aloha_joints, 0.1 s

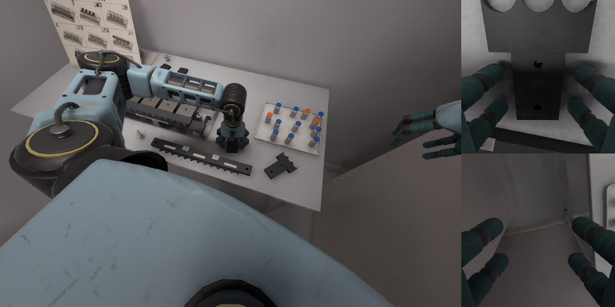R joints 124 46 -125 89 -67 81 124, 520 -268 205, 0 0 -100, 0 100 0, 57, tips 19 -37 131, 19 36 131, -19 36 131, -19 -36 131. L joints 70 57 -91 123 -109 81 6, 374 186 20, -1 0 -100, 48 -88 -1, 57, tips 19 37 131, 19 -37 131, -19 -37 131, -19 37 131. Torso joints 691. Base. Camera 107 32 550, 38 23 -90, 52 -86 0
[1.220, 0.996, -1.593, 2.142, -1.905, 1.415, 0.100, 0.51, 0.019, 0.037, 0.131, 0.019, -0.037, 0.131, -0.019, -0.037, 0.131, -0.019, 0.037, 0.131, 2.156, 0.798, -2.183, 1.549, -1.168, 1.419, 2.166, 0.51, 0.019, -0.037, 0.131, 0.019, 0.036, 0.131, -0.019, 0.036, 0.131, -0.019, -0.036, 0.131, 0.691, 0.000, 0.000, 0.000]

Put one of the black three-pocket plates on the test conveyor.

[1.209, 0.995, -1.599, 2.137, -1.918, 1.404, 0.100, 0.51, 0.019, 0.037, 0.131, 0.019, -0.037, 0.131, -0.019, -0.037, 0.131, -0.019, 0.037, 0.131, 2.156, 0.798, -2.183, 1.550, -1.168, 1.419, 2.167, 0.51, 0.019, -0.037, 0.131, 0.019, 0.037, 0.131, -0.019, 0.037, 0.131, -0.019, -0.037, 0.131, 0.691, 0.000, 0.000, 0.000]
